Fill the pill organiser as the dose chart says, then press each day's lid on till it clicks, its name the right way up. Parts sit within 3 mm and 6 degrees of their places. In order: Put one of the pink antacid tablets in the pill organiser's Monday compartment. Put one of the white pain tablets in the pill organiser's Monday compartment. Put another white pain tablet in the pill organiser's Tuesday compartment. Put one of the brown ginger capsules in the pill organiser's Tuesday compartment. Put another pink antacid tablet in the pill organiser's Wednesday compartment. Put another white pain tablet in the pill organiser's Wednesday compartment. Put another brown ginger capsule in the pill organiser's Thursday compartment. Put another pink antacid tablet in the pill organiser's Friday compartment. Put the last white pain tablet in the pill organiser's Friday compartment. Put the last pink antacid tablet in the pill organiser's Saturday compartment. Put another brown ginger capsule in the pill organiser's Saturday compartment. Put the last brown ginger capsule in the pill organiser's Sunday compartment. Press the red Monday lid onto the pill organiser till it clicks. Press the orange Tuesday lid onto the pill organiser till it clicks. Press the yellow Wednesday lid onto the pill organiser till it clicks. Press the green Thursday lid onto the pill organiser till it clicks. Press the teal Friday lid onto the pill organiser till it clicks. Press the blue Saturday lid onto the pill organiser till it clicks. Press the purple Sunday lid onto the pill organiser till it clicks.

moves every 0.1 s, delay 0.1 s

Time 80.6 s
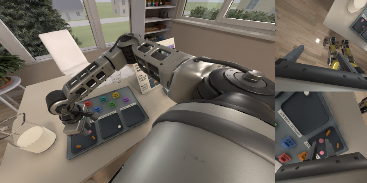C545 R441612293500600500513500401028e495533334 L409534198500600500568500573110e435490132 E452546

hold
hold
hold
R500503501
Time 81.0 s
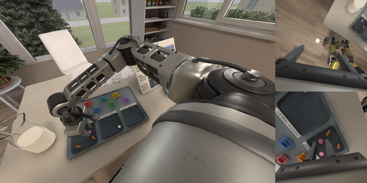C545 R441613293500600500513500401028e495533334 L409534198500600500568500573110e435490132 E452546

R499507501
R500509501
R500508500500500500497
R500505500
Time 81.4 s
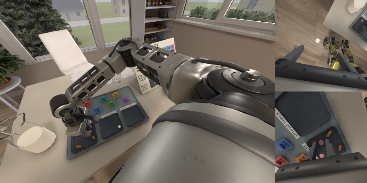C545 R441616294500600500513500401025e495535333 L409534198500600500568500573110e435490132 E452546

R500503500500500500497
hold
R500500500500500500497
hold
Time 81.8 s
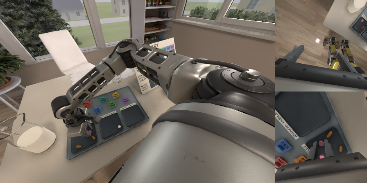C545 R441617294500600500513500401019e495535333 L409534198500600500568500573110e435490132 E452546

R500500500500500500497
hold
R500500500500500500497
R500498500
R502490500
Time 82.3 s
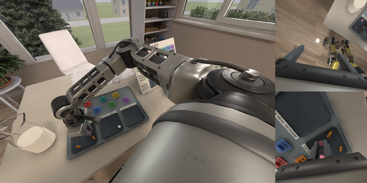C545 R441617294500600500513500401017e495535333 L409534198500600500568500573110e435490132 E452546

R506482503
R519477510
R534476517500500499500
R543481521e542482520
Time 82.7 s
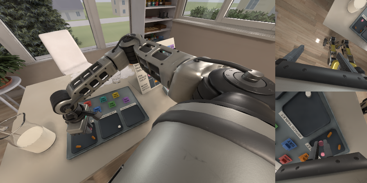C545 R447609297500600500513500401017e504529339 L409534198500600500568500573110e435490132 E452546

R546488523
R548494523
R549497524
R549498524
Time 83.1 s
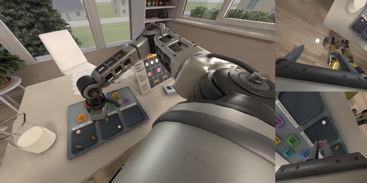C545 R468604306500600500513500401017e528526345 L409534198500600500568500573110e435490132 E452546

R549500524
R549500524
R548500524
R548500524
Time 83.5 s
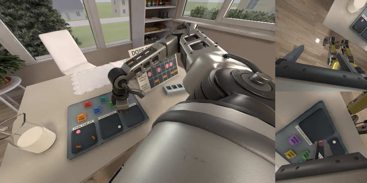C545 R490604317500600500514500401017e557527343 L409534198500600500568500573110e435490132 E452546

R549500524
R549500524
R549501525
R548500525e551515456
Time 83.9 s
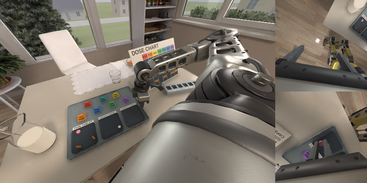C545 R512604327500600500514500401017e585531327 L409534198500600500568500573110e435490132 E452546

R549500525e543518454
R548500524e535513456
R548500525e527508460
R549501525e520506465
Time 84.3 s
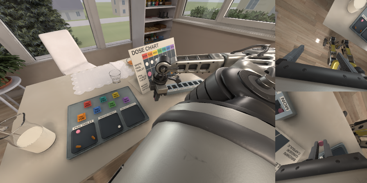C545 R534603337500600500513500401017e600537307 L409534198500600500568500573110e435490132 E452546

R548501525e515505470
R548500525e511501476
R548499526e507501482
R548500526e504502488
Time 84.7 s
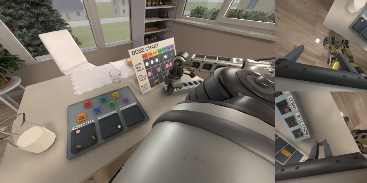C545 R556603348500600500513500401017e605538296 L409533198500600500568500573110e435489132 E452546

R547500526e502500494
R546500527e501499498
R546500528e499500503
R545500530e496500511
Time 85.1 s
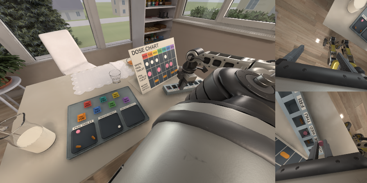C545 R577603360500600500513500401017e606538295 L409533198500600500568500573110e435490132 E452546

R543501532e493500518
R537504533e490500524
R531508531
R520512521
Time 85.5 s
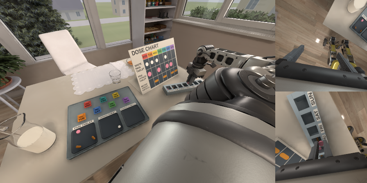C545 R595605373500600499513499401017e602538304 L409534198500600500568500573110e435490132 E452546

R509515510
R502512504
R500506502
R500502500500500500500
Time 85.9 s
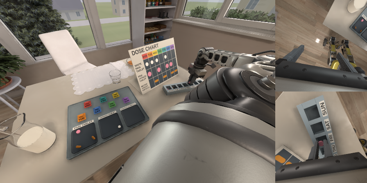C545 R600610377500600500513500401017e600538307 L409534198500600500568500573110e435490132 E452546

hold
hold
R499500500500500500508
hold
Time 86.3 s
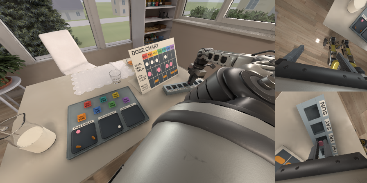C545 R600610377500600500513500401025e600538307 L409534198500600500568500573110e435490132 E452546

hold
hold
R498497499
R493492495
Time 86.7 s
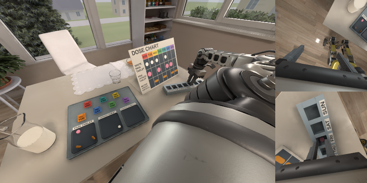C545 R599610377500600500514500401025e601538307 L409534198500600500568500573110e435490132 E452546

R482489488
R469490479e509502482
R460493473e509505480
R456496471
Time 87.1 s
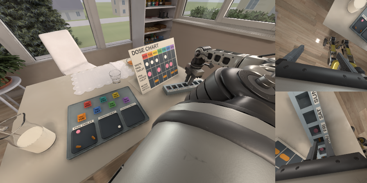C545 R586606369501600500513500401025e604538300 L409534198500600500568500573110e435490132 E452546

R456498471
R456499470e503499493
R455499470e501501497
R455500470e499501502
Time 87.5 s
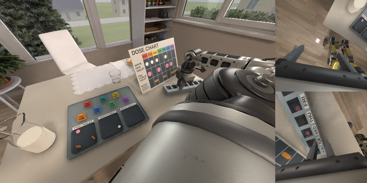C545 R566605356501600500513500401025e605538297 L409533198500600500568500573110e435489132 E452546

R455500471e498499506
R455500470e496500510
R456500471e493498516
R456501471e491497521
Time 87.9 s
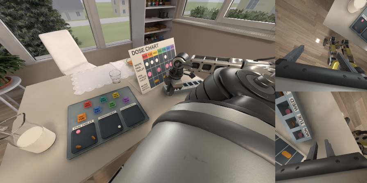C545 R546605343501600500514500401025e603538301 L409534198500600500568500573110e435490132 E452546

R456501471e487498526
R455500471
R455499471
R456500470
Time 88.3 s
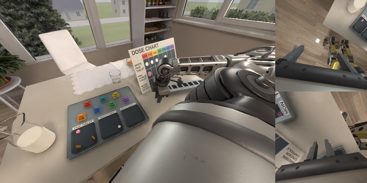C545 R526605331501600500514500401025e595535316 L409533198500600500568500573110e435490132 E452546

R456500470
R456500471
R456500471
R455501470
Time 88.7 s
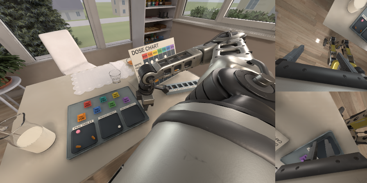C545 R506605318501600500514500401025e572529336 L409533198500600500568500573110e435490132 E452546

R455502470
R455503471
R457505472
R461508474
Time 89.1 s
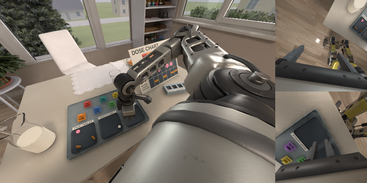C545 R486606305501600500513500401025e541528345 L409533198500600500568500573110e435489132 E452546

R470511480
R483514489e473505498
R493512496e489504499
R499508499500500501500
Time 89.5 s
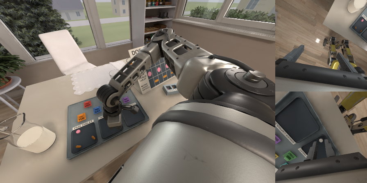C545 R477612299501600500513500401025e527532345 L409534198500600500568500573110e435490132 E452546

R500504500
hold
hold
R500503501
R500506501
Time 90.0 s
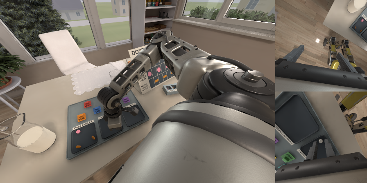C545 R477613299500600500513500401025e527533345 L409534198500600500568500573110e435490132 E452546

R500507500
R500507500500500500497
R500505500
R500503500500500500497
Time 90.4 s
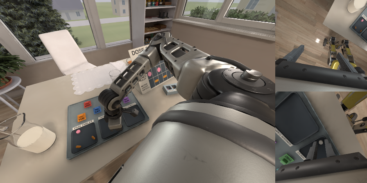C545 R477616300500600500513500401022e527534345 L409534198500600500568500573110e435490132 E452546

hold
R500500500500500500497
hold
R500500501500500500497
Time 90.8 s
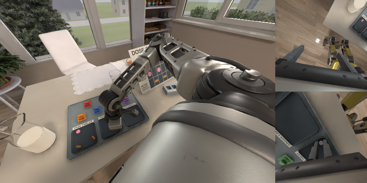C545 R477616300500600500513500401015e527534345 L409534198500600500568500573110e435490132 E452546

hold
R500501500500500500497
R500499500
R502491501
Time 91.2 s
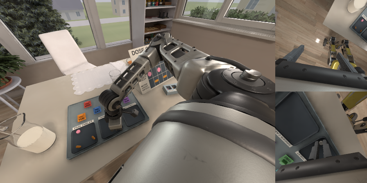C545 R477616300500600500513500401013e527534345 L409534198500600500568500573110e435490132 E452546

R506482504
R519477512501500500500
R533477520
R542483526
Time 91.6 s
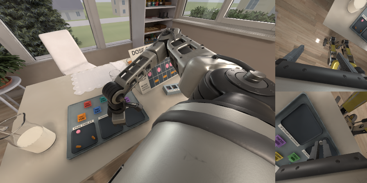C545 R486607305500600501513501401013e541529346 L409534198500600500568500573110e435490132 E452546

R545490528
R546494528
R546496529
R546499529
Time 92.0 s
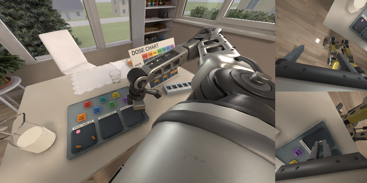C545 R506604317500600500513500401013e574530335 L409534198500600500568500573110e435490132 E452546

R546500529
R546500529e553513451
R547500529
R546501529
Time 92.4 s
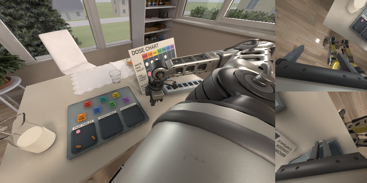C545 R527603330499600500513501401013e597535314 L409533198500600500568500573110e435490132 E452546

R547501529e525505460
R547500529e518506465
R546500529e513504472
R546500529e508501480
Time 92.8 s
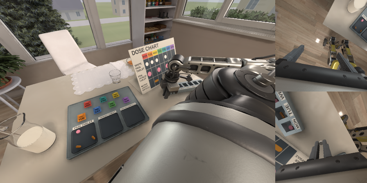C545 R548604342500600500513500401013e605537298 L409534198500600500568500573110e435490132 E452546

R546500529e506500485
R546500529e503501491
R546500529e501502496
R546500529
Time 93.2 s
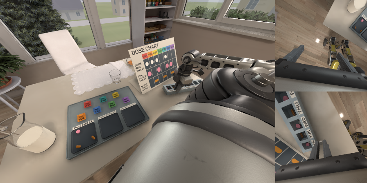C545 R569603354500600500513500401013e606537293 L409533198500600500568500573110e435490132 E452546

R546501529
R546502529e497501508
R545502529e495503512
R543504527e493502518
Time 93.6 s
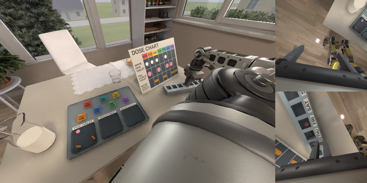C545 R590604367499600500513500401013e605537297 L409533198500600500568500573110e435490132 E452546

R538507524
R526510517
R513512510
R505510504
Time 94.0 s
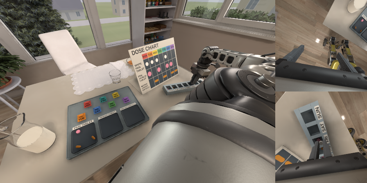C545 R603608374500600500513500401013e602538304 L409533198500600500568500573110e435490132 E452546

R501506501
hold
hold
hold
hold
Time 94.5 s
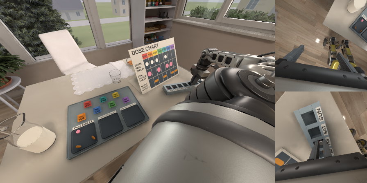C545 R603610374500600501513501401013e602538304 L409534198500600500568500573110e435490132 E452546

R500500500500500500515
hold
hold
hold
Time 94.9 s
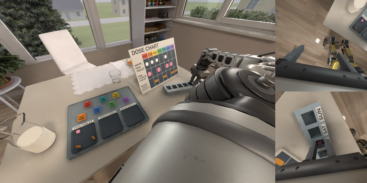C545 R603610374500600501513501401028e602538304 L409534198500600500568500573110e435490132 E452546

R497497499
R492492496499501500500
R480489490499504500500
R466491483500507500500e507501485
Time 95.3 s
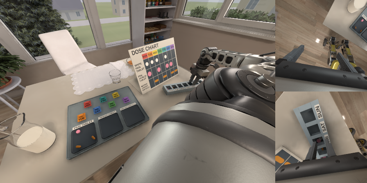C545 R598607372500600500511500401028e603537302 L409533198500600500568500573110e435490132 E452546

R457494479500508500500e506503486
R453496477499509501500e504501490
R451498477500509501500e502499495
R452499476500509500500e501499498
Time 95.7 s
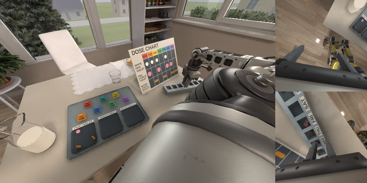C545 R578605363500600500498500400028e605537297 L409534198500600500568500573110e435490132 E452546

R452499477499509500500e499501503
R451500477499509501500
R451500477500510501500
R452500477500510500500e492499517
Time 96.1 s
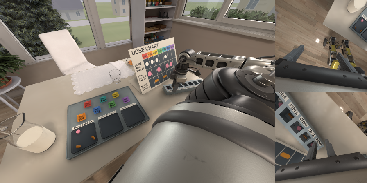C545 R556604353500600500483500401028e604536301 L409533198500600500568500573110e435490132 E452546

R452500477499509500500e489499522
R452500477499509501500e485498526
R452500477500510501500
R451500477500510501500
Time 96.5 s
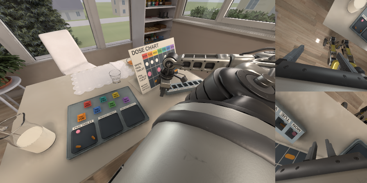C545 R534604343500600500470500405028e598535312 L409533198500600500568500573110e435490132 E452546

R452500477500509500500
R452500477500509500500
R452500477500510501500
R452500477499510501500
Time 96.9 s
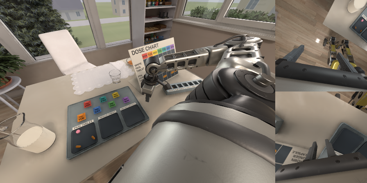C545 R512604333500600501457500410028e582531330 L409533198500600500568500573110e435489132 E452546

R452500477499510500500e445487533
R452500477500510500500e439487528
R451500477500509501500
R451499477500509501500
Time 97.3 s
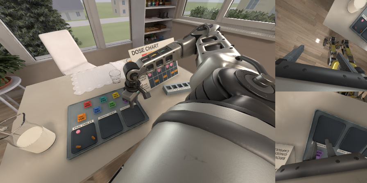C545 R491604323500600500444500417028e556525343 L409533198500600500568500573110e435489132 E452546

R452500477500509500500
R452500477500509500500
R452500477500509501500e442498498
R452500477500510501500
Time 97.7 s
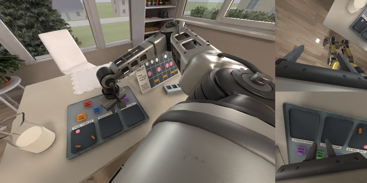C545 R469605313500600500433500426028e529525345 L409533198500600500568500573110e435489132 E452546

R451500477500509501500
R452501477500509500500
R452501477500509500500
R452503477500509501500
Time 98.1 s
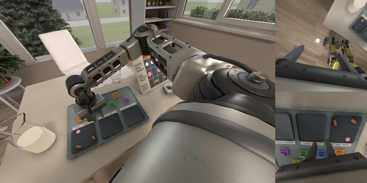C545 R447605303500600500423501436028e505528339 L409534198500600500568500573110e435490132 E452546

R454505478500509501500
R458508480500508501500e463507475
R468511485500505501500
R482514492500502500500
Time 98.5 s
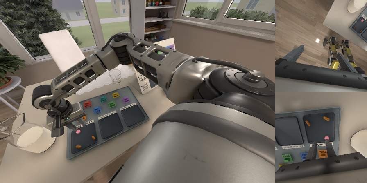C545 R429609295500600500416500445028e489531329 L409534198500600500568500573110e435490132 E452546

R493513497
R498509500
R500504501500500501500
hold
